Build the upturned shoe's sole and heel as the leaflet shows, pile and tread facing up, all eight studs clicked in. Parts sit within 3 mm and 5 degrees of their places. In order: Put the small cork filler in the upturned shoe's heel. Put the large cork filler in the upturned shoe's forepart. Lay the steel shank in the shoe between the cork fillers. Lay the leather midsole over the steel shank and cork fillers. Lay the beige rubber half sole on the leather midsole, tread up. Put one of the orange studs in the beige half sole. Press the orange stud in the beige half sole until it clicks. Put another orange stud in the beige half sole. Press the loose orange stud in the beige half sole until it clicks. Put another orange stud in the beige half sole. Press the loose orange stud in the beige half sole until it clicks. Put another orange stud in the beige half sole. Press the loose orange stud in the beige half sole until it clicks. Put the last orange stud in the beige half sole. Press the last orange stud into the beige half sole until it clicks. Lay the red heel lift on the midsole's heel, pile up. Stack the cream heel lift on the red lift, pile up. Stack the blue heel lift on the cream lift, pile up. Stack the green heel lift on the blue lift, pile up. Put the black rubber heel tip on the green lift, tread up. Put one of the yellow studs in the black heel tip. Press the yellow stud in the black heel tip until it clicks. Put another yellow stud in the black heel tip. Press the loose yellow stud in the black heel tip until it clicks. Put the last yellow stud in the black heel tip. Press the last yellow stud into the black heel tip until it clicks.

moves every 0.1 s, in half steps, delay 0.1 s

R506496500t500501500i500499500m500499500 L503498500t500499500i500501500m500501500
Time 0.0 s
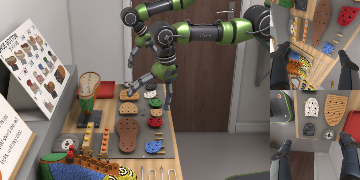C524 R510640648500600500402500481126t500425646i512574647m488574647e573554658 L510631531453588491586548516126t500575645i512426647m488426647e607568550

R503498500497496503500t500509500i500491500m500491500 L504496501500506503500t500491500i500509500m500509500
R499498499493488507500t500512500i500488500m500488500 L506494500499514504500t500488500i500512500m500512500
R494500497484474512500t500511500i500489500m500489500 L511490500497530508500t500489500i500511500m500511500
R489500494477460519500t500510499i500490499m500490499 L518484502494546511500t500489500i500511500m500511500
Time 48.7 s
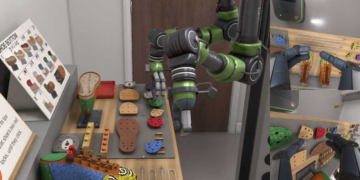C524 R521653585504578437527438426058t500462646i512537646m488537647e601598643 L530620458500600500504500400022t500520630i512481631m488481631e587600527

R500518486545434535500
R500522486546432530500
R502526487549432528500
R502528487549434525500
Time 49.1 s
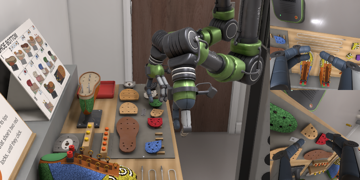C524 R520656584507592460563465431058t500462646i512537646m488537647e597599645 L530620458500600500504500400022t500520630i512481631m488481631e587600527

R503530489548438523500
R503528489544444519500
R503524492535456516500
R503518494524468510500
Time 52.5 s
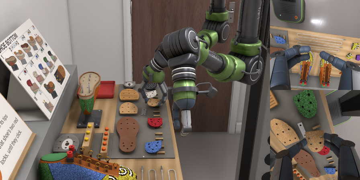C524 R515654579500600500595500470041t500472644i512529646m488530646e588600641 L530620458500600500504500400022t500520630i512481631m488481631e587600527

R406390463501478501500
R400390463501478501500
R400392463500476500500
R393402464500478500500
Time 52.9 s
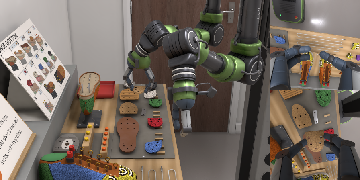C524 R500637573500600501598500481041t500472644i512529646m488530646e579600630 L529620458500600500504500400022t500520630i512481631m488481631e587600527

R385416467501480501500
R372440471501482501500
R362464475501486501500
R356484481499488501500
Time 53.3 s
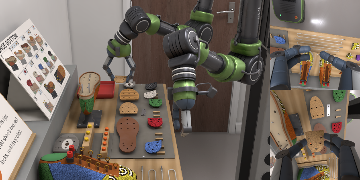C524 R481624568500600501600500493041t500472644i512529646m488530646e564597619 L530620458500600500504500400022t500520630i512481631m488481631e587600527

R356498483499490501500
R370504486499492501500
R396506490499494501500
R429504493
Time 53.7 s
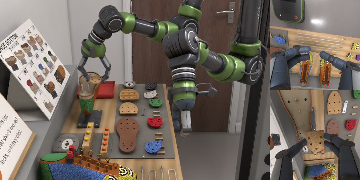C524 R458624564501600501600499498041t500472644i512529646m488530646e547589610 L529620458500600500504500400022t500520630i512481631m488481631e587600527

R462502498
hold
hold
hold
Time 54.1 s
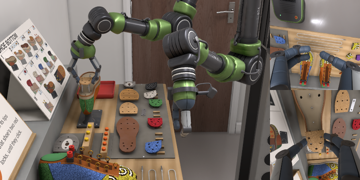C524 R451624563500600501600500499041t500472644i512529646m488530646e541585608 L530620458500600501504501400022t500520630i512481631m488481631e587600528

hold
R500504503501500499500
R500508503504502496500
R500510503
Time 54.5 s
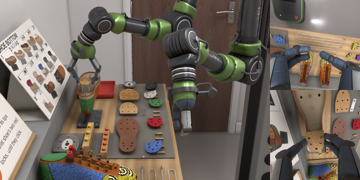C524 R451625563500600501600500499041t500472644i512529646m488530646e541585608 L530620458500600501504501400022t500520630i512481631m488481631e587600527

R500510503
R500512503501500499500
R501514501
hold
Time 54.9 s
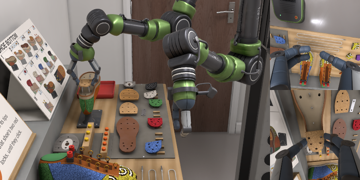C524 R451627564502600503600498498041t500472644i512529646m488530646e540585607 L530620458500600501504501400022t500520630i512481631m488481631e587600527

hold
hold
hold
R503510503
R503522503
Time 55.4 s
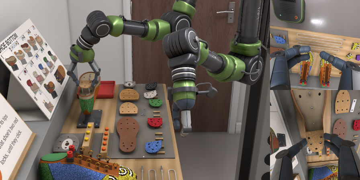C524 R451628564502600503600498498041t500472644i512529646m488530646e540584607 L530620458500600501504501400022t500520630i512481631m488481631e587600527

R503530503
R501528501
R501520501
hold
